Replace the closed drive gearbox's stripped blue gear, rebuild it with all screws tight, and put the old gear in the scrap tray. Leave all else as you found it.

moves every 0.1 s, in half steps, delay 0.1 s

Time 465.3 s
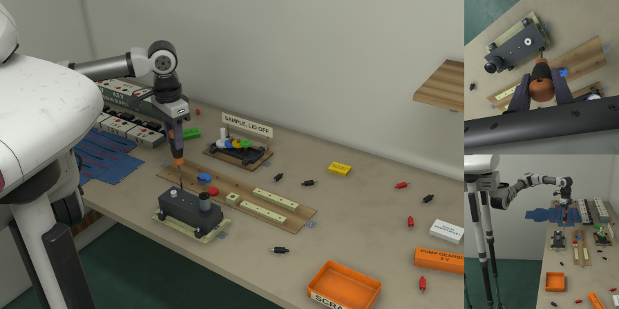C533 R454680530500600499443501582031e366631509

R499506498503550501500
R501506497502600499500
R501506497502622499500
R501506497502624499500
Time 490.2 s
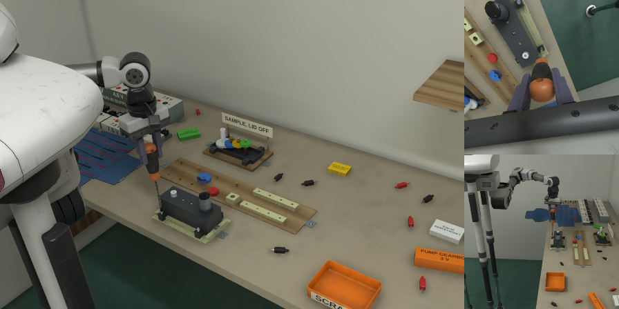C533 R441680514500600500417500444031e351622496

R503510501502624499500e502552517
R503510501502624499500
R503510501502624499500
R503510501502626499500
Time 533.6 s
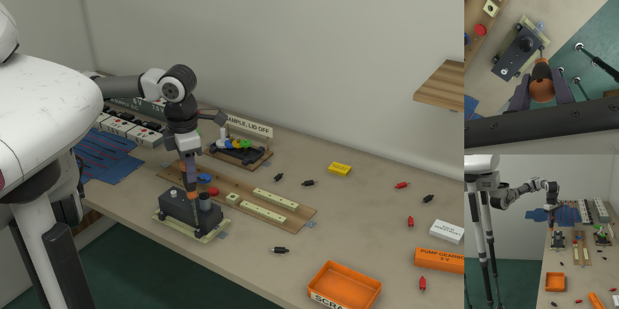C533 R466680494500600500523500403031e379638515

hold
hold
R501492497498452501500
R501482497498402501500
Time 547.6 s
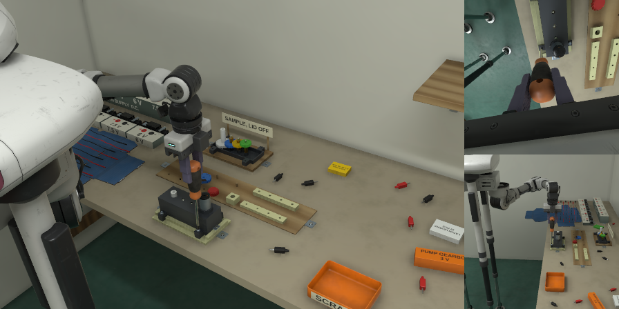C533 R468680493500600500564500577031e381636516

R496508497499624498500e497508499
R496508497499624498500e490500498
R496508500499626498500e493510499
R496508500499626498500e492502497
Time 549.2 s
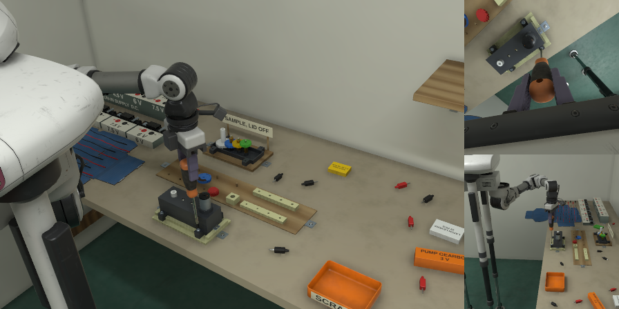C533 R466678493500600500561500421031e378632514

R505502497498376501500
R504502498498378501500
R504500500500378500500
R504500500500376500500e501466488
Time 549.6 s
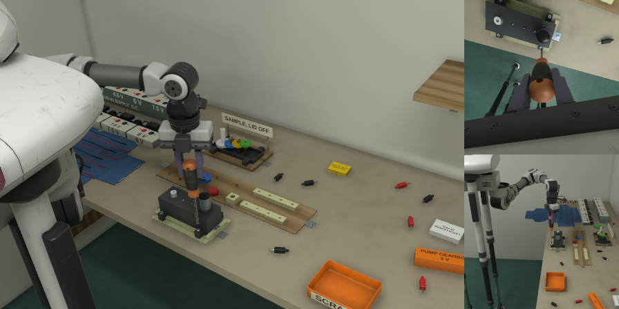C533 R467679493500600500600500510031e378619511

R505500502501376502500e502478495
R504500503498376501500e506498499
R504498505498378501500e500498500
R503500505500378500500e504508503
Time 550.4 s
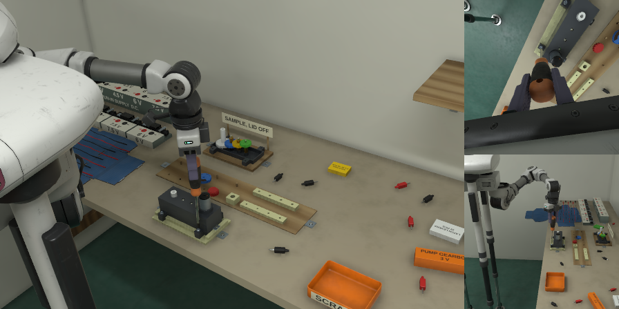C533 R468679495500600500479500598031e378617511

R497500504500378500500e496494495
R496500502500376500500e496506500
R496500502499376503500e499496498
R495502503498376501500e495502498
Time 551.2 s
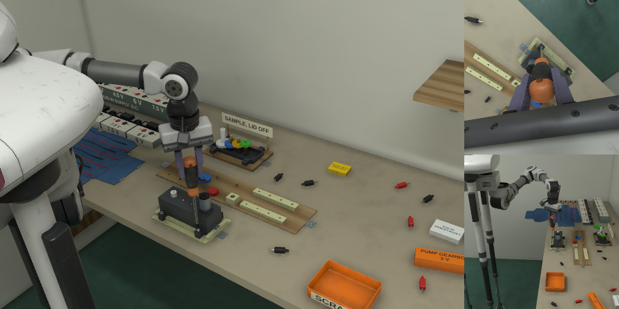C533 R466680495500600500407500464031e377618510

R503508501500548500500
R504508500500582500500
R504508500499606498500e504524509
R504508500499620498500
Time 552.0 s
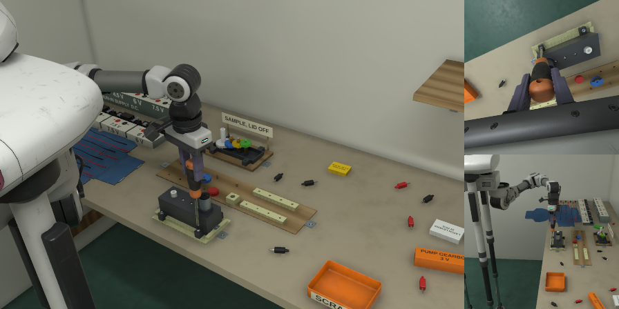C533 R468681495499600500439500579031e379629514

R503508496499624498500
R501508497499624498500e500524504
R500508496499626498500e498508501
R500508496501626497500
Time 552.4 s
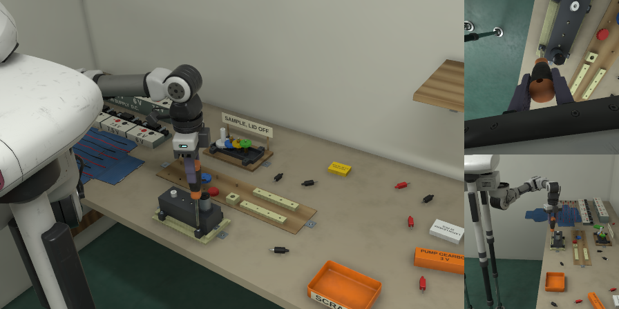C533 R468681494499600500535500594031e381635516

R498508496501626497500e497504499
R498508496499626498500e493502499
R496508497499624498500e493506499
R496508497499624498500e492498497
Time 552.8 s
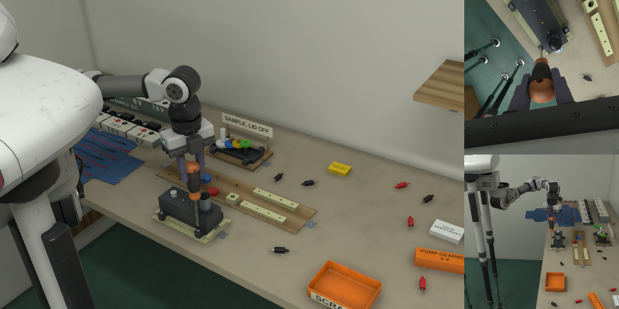C533 R467681493499600500591500541031e380636516

R496508500499626498500e490506498
R496508500499626498500e490504498
R496508502499626498500e492500497
R497508504499624498500e496514500
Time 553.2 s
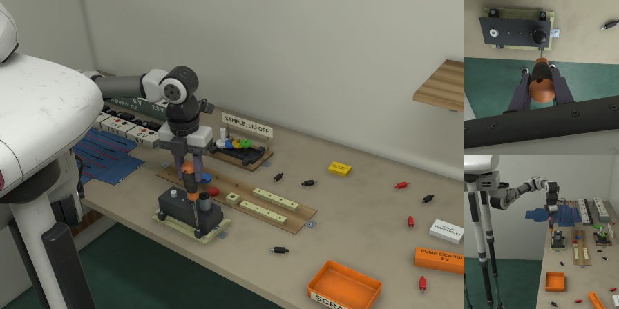C533 R466681493500600500589500455031e379636515

R497506504499624498500e490504498
R498504505499618498500e494496496
R499504503500576500500
R500504500500530500500
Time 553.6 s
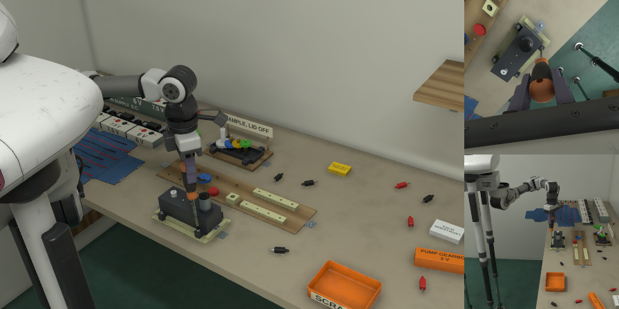C533 R466681494500600500526500403031e378636515

hold
hold
R501492497500452500500
R503482496500402500500
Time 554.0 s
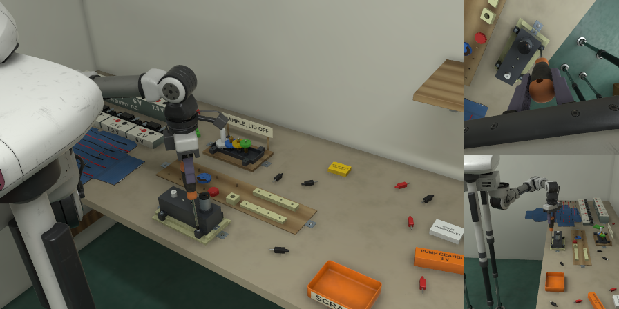C533 R466681494500600500524500403031e378636515

R505484496500378500500
R505496496498376501500
R504502498498376501500
R504502498498378501500
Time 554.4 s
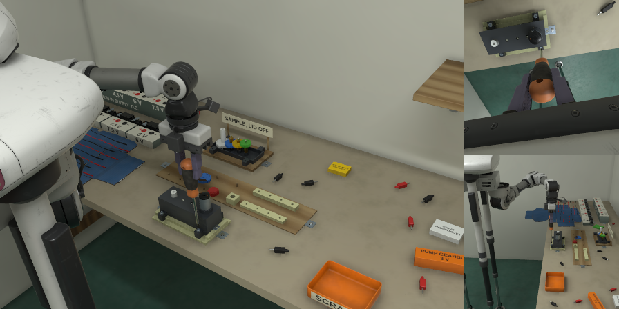C533 R466679493500600500590500456031e378627513

R504500500501378502500
R504500500501376502500e502466490
R505498502500376500500e502482495
R505500502500376500500e503498501
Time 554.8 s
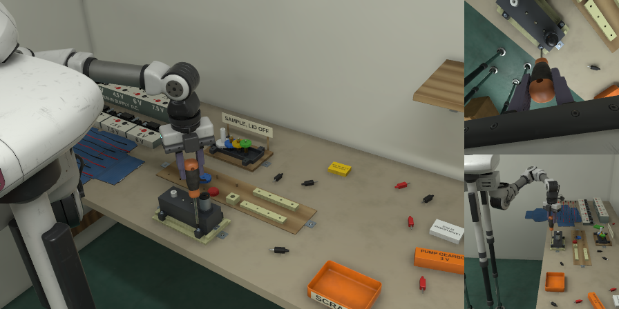C533 R467679493500600500591500542031e378618510

R504500505500376500500e502496499
R503500505500378500500e502510504
R500498504498378501500e499498498
R500500504498376501500e503504501
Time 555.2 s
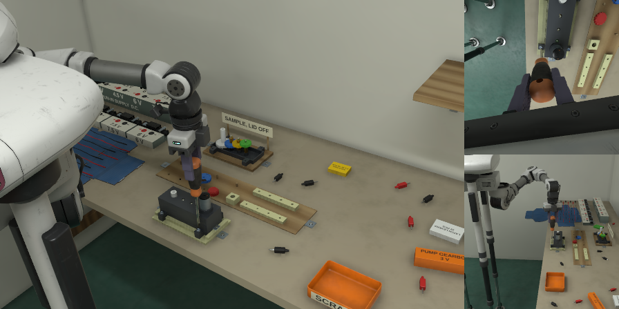C533 R468679494500600500524500597031e378617511

R498500505501376502500e498492496
R498500505501378502500e498506501
R497500504501378502500e496496497
R497500504500376500500e496506500
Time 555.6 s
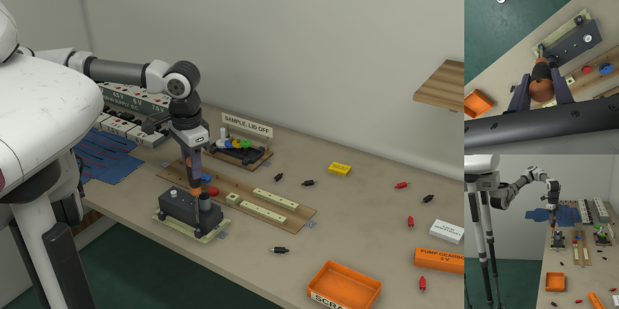C533 R468679495500600500439500579031e378617510

R495500503500376500500e493492495
R494502501500376500500e497504499
R496504500499376503500e497498499
R497506499498386501500e497512504
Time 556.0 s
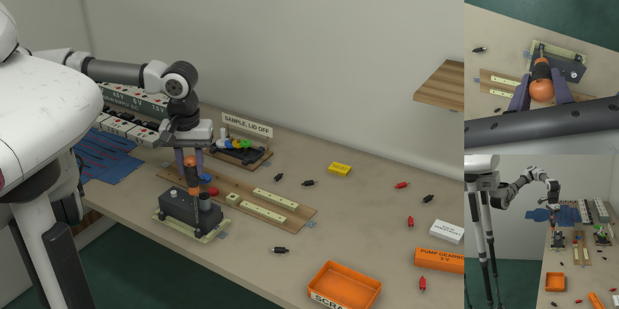C533 R467679495500600500400500501031e377617510

R497508499500436500500e498518505
R500508500500496500500e500524509
R501508502500548500500e507528510
R504508500500582500500
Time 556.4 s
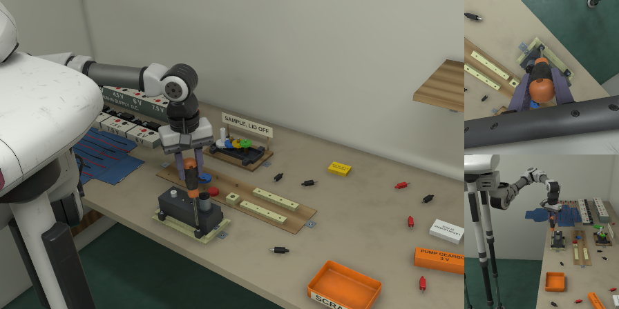C533 R466680495500600500404500470031e377620511

R504506500501606497500e504522507
R504506500501620497500
R504506500499624498500
R505506497501624497500
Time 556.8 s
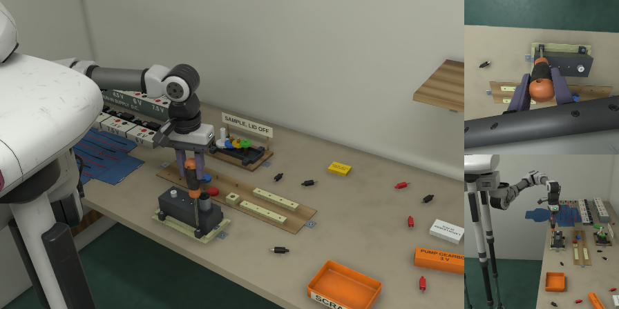C533 R467681495500600500411500546031e378625513

R505506496501624497500
R503506496501624497500
R503506496499624498500
R501506497499626498500e504524505
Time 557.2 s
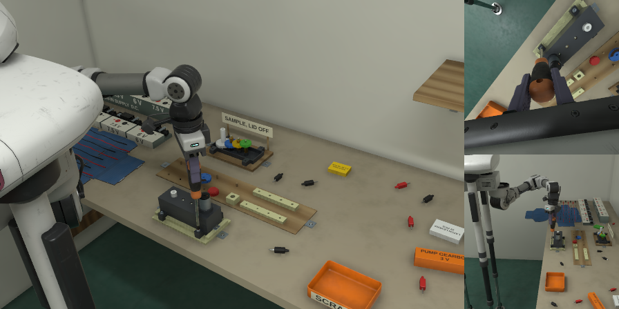C533 R468681494500600500480500598031e380633515

R500506496501626497500e498508501
R499506494501624497500
R498506496501624497500e495500498
R496506497499624498500e496500497
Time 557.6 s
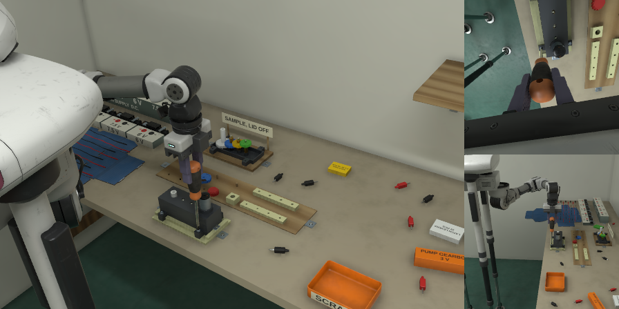C533 R468681493500600500564500577031e381636516

R497506499499624498500e496512500
R497506499501626497500e494496496
R496506500499626498500
R496506500499624498500e491512500
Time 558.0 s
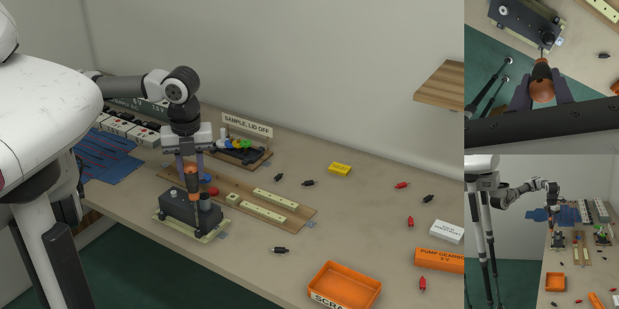C533 R467681493499600500600501498031e380636516

R496506502499624498500e492500497
R497506504499624498500
R497506504499624498500e492498497
R497504504499618498500e494492496
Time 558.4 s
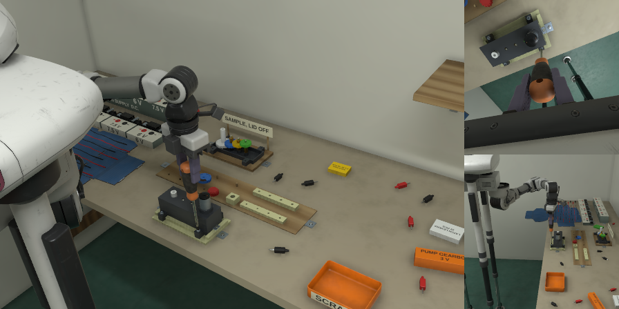C533 R466681494500600500561500421031e379637515

R499504503499576498500
R500504500500530500500
hold
hold
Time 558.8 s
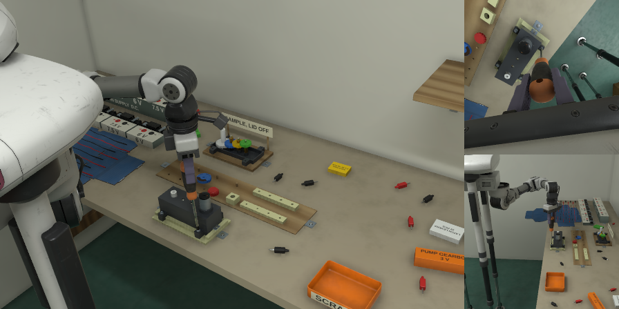C533 R466681494500600500520500402031e378636515

R501492497500450500500
R503482496500400500500
R502484495500378500500
R505496496498378501500
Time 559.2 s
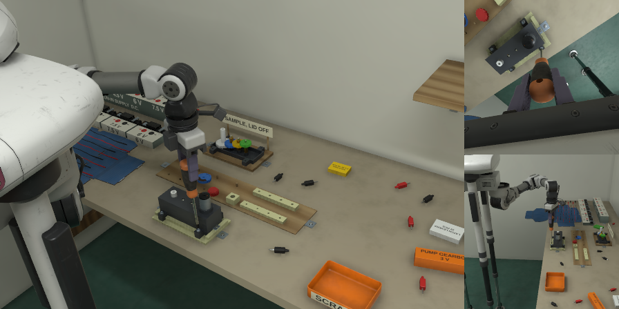C533 R466679494500600500562500421031e378632514

R505502497498378501500
R506502499498376501500e497446484
R504500500501376502500
R504498500501376502500e502468490
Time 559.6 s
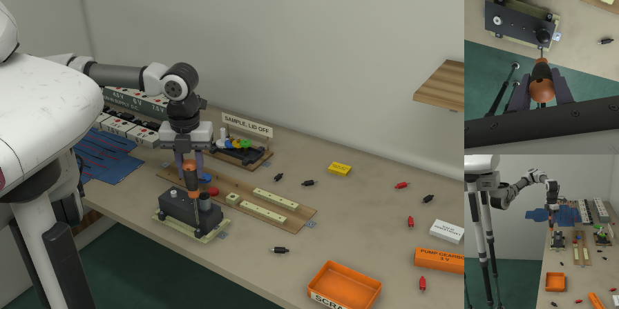C533 R467679493500600500599500510031e378618511

R505500502500378500500e503488496
R504500503500378500500e501502502
R502500504500376500500e502498499
R502500504500376500500e502510504
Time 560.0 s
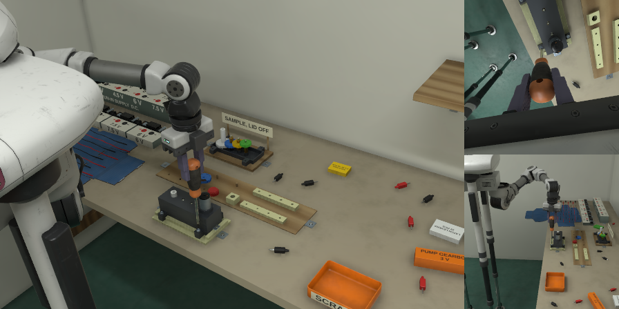C533 R468679493500600500564500577031e378617510

R503500505498376501500e502498499
R501500506498378501500e498504501
R498498505501378502500e496494497
R498498505501376502500e496506502
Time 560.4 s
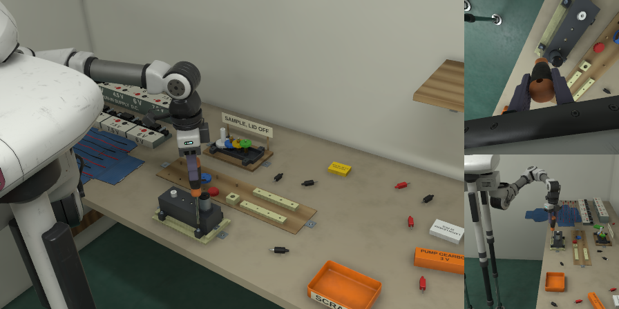C533 R468679495500600500479500598031e378617510

R497500504501376502500e499496498
R497500504500376500500e496504500
R496500502500376500500e496494495
R494502501498378501500e497506499
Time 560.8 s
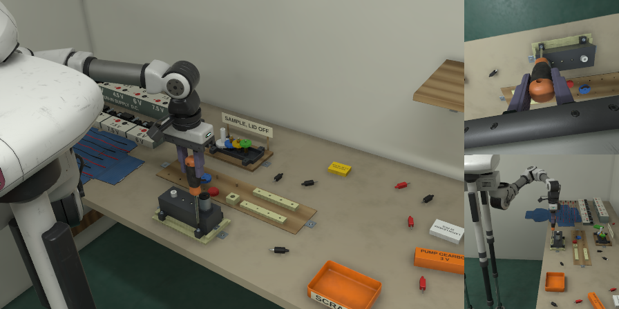C533 R467679495500600500410500545031e378617510

R493504499499378503500e496496497
R496506500501384502500e495508503
R497504499500426500500e497514504
R499500498500472500500
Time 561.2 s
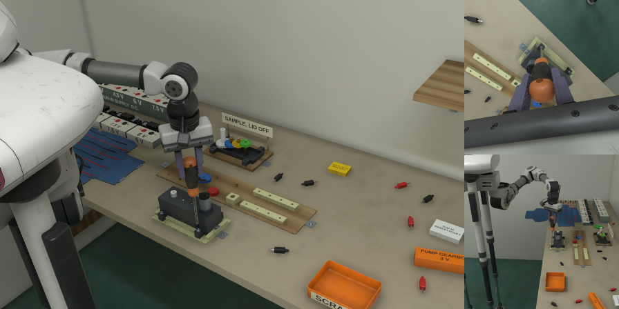C533 R466680495500600500407500463031e377618510

hold
hold
R500504500500510500500
R501510502500524500500
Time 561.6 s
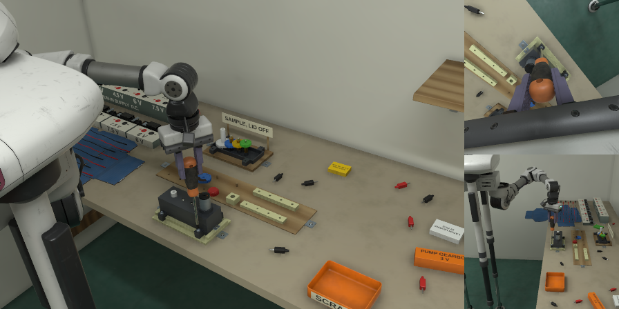C533 R466680495500600500408500461031e377619510

R503510501499554498500
R504508503500582500500e505542515
R504506500500606500500
R504508500499618498500
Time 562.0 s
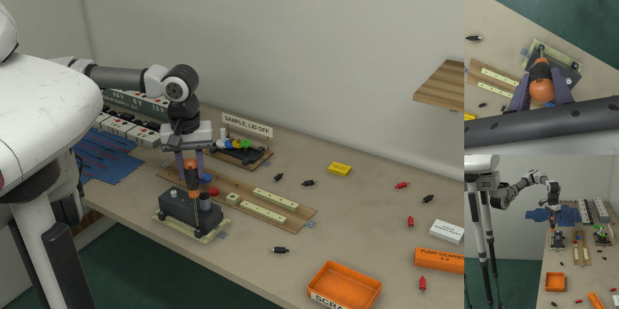C533 R467681495500600500400500503031e377624512

R504508498499624498500
R504508498501624497500
R505508497502624499500
R503508496502620499500
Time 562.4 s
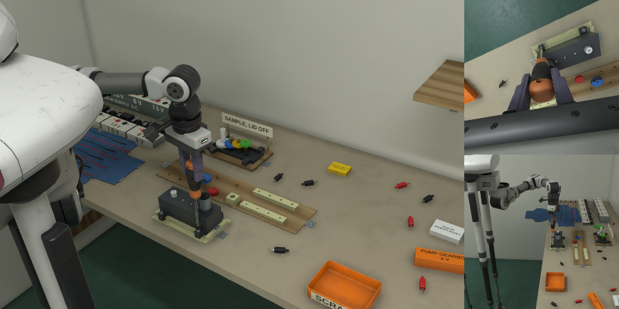C533 R468681495500600500439500579031e379632515

R501508497501592497500e507536505
R501500502500476500500e499492498
hold
hold
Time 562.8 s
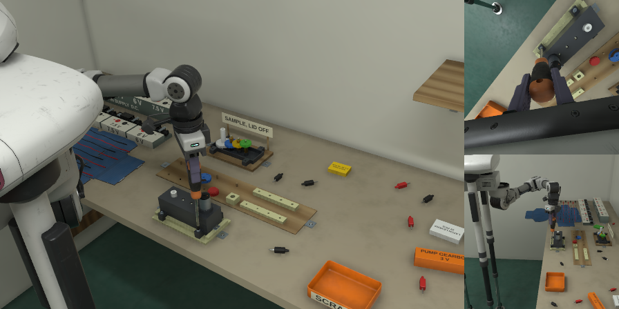C533 R468681495499600500459500591031e381635516

hold
hold
R500502500500524500500
R499506498501550497500
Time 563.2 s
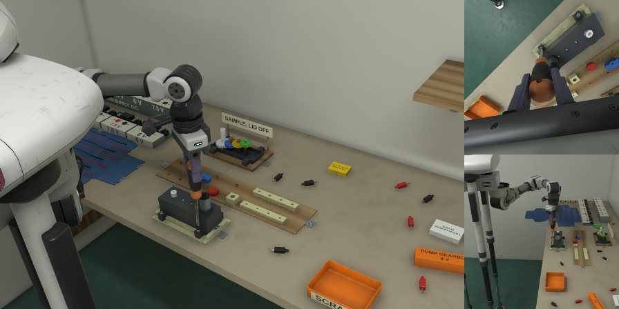C533 R468681495499600500463500593031e381634516

R499506498501560497500
R499508498501560497500
R501508497500564500500e497492499
R501508497500562500500e496484497
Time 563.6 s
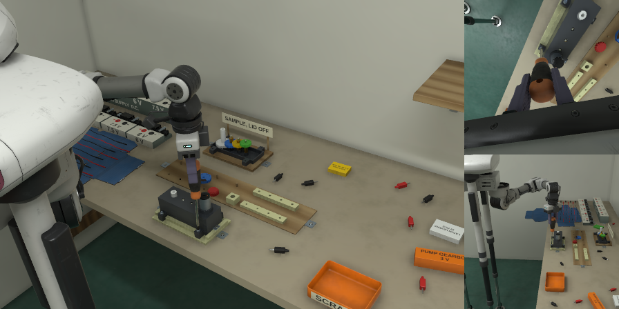C533 R468681494500600500498500600031e380637516

R499508498500548500500e497498499
R500508500500534500500e496508502
R500508500500528500500
R500508500500526500500
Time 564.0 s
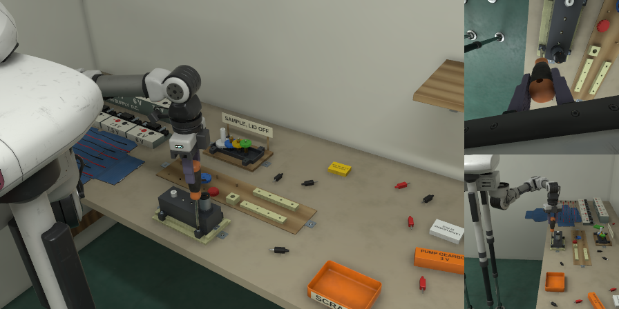C533 R468681494500600500527500596031e380635516

R499508498502524499500
R500508500502524499500
R500508500
R500508500500510500500
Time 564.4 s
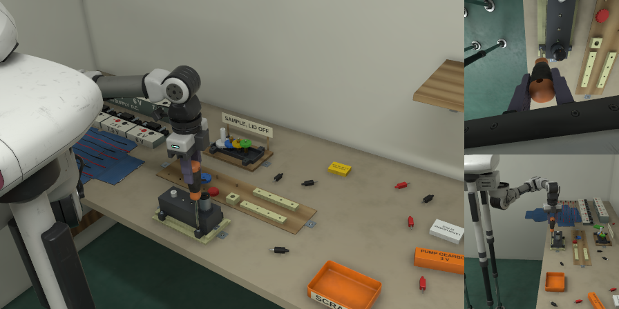C533 R468681494500600500540500592031e380636516

hold
hold
R501508502500496500500
R501504502500488500500
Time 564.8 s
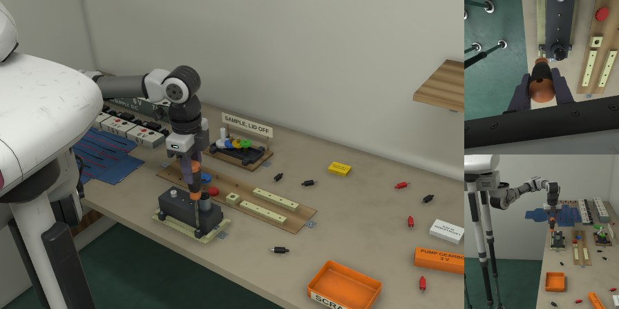C533 R468681494500600500540500591031e380636516

R500498500
R500490500
R500484500
R502482499500496500500
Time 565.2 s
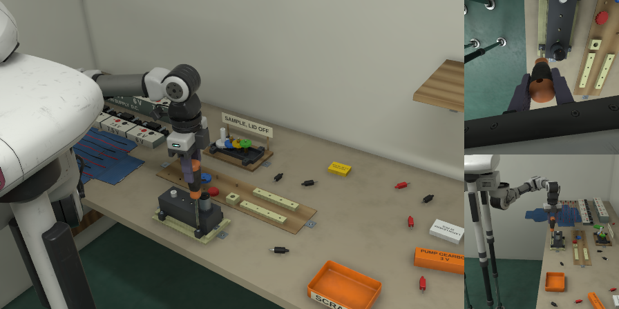C533 R468679494500600500536500593031e380635516

R506482495500486500500
R514480491500470500500
R524486486500438500500
R533492486501408502500
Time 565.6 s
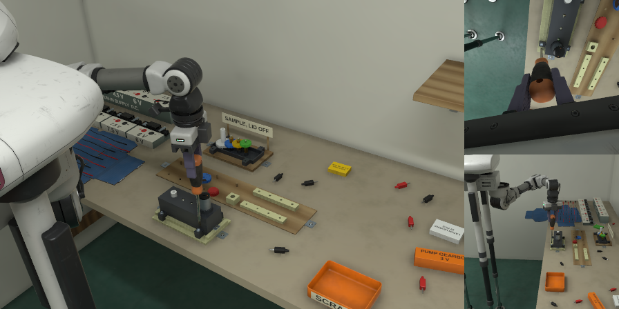C533 R470676492500600500520500598031e382632516

R537498498498392501500
R537498513498390501500e528464498
R535500532500390500500
R534500541501390502500
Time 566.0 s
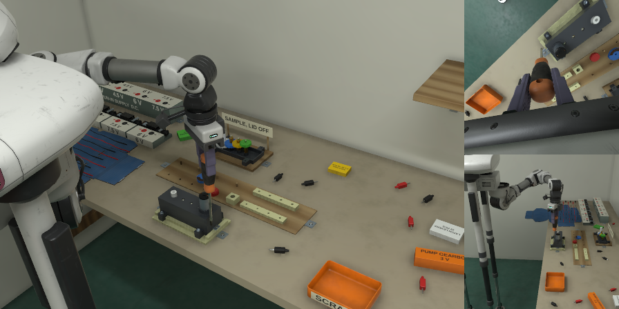C533 R478675494500600500438500578031e390621515

R532500547500390500500
R529500546500390500500e519496502
R520500546501390502500e513506505
R508500543501390502500e504500500
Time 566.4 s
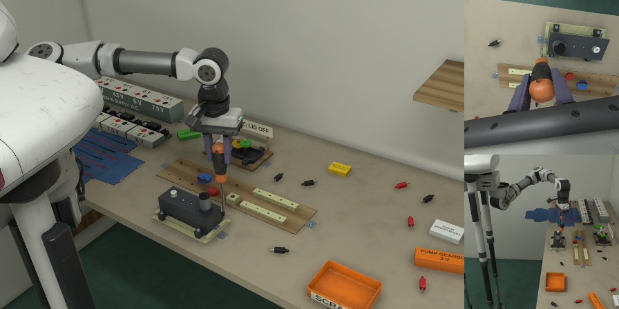C533 R484675503500600500402500520031e393617515

R491498536501390502500e487506500
R476498527500392500500e473500495
R472500520500400500500e470484488
R476500514501412502500e472474485
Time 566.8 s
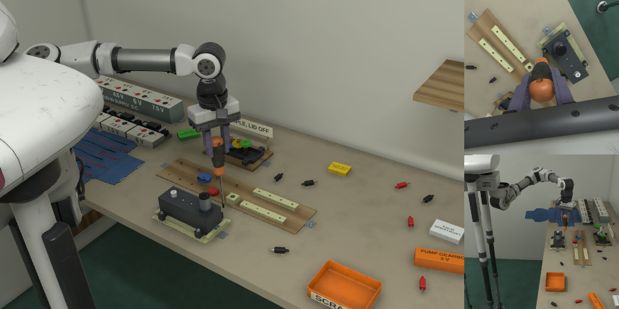C533 R481675510500600500417500444031e391618514

R483500506501438502500
R490500503500464500500
R495500503
R498500501498496501500
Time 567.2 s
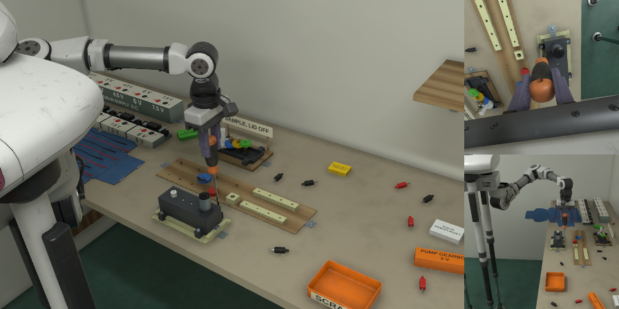C533 R478675512500600500445500416031e387613512

hold
hold
R502508499502506499500
R503516501502510499500
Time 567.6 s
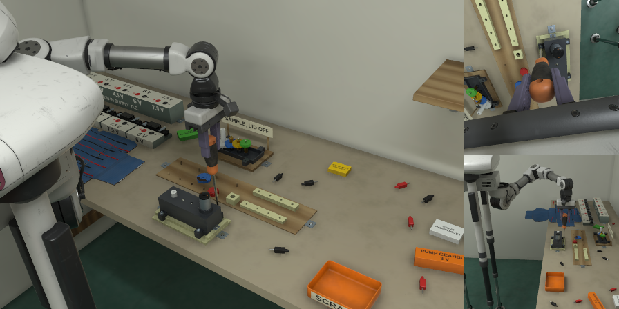C533 R478676512500600500444500417031e387614512

R503518501500510500500
R500516500500508500500
R500514500500506500500
R500512500500510500500
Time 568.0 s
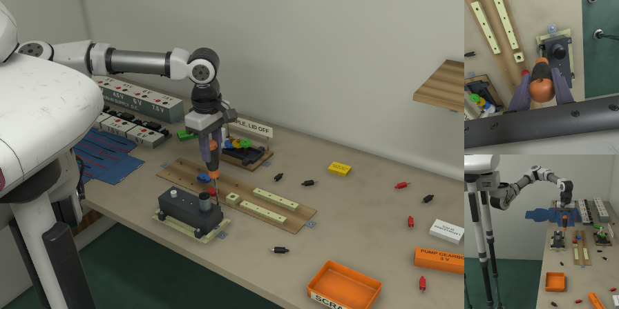C533 R478679512500600500440500420031e387615513

R501508502502542499500
R504510503501580497500
R504510505499606498500
R506510504501618497500
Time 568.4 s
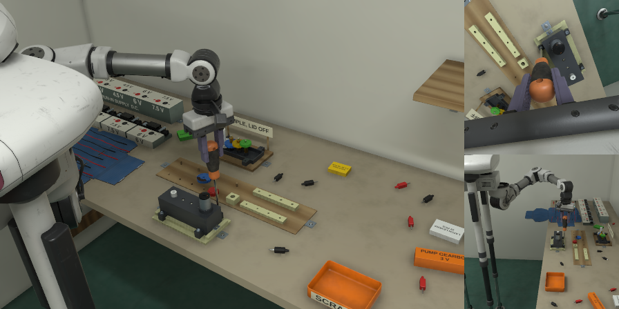C533 R478679512500600500409500459031e388620514

R507512501501622497500
R507512501501624497500
R507512501501624497500e506546513
R506512499501624497500
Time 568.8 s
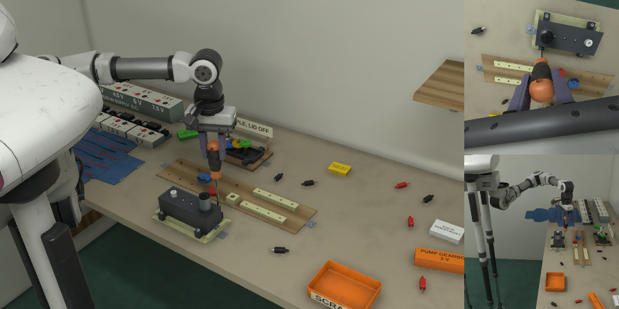C533 R480680512500600500406500534031e389625516

R505512497500626496500
R505512497500626496500
R505512496501624497500
R503512496501624497500
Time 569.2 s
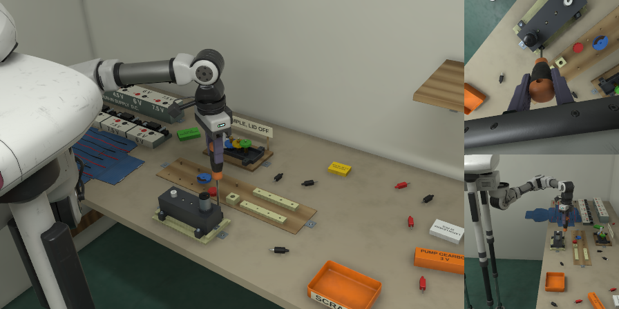C533 R480680511499600500468500595031e390632518

R500512496498624496500
R500512496498624496500e498514501
R500512496499626498500e493498499
R498512496499626498500
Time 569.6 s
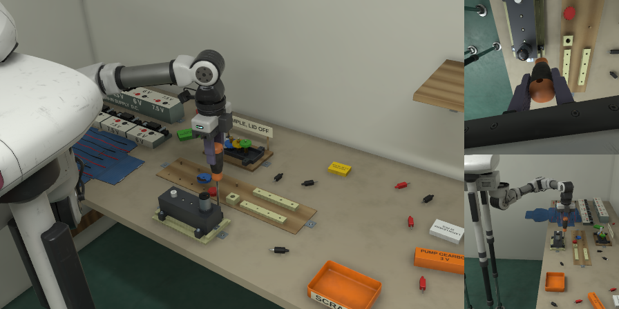C533 R480680510499600500554501584031e391635519

R496512497498624496500
R495512498498624496500e490504498
R495512498498624496500e489492496
R496512500499624498500e491510500
